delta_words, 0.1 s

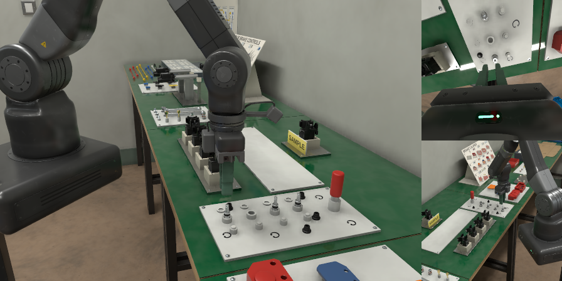R 28 332 627, 0 100 0, 11 0 -99, 16. Base. Camera 406, 0 35 94, 100 0 0

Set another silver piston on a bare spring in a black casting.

R right 2 down 2 near 10 tipaway 0 B500500500
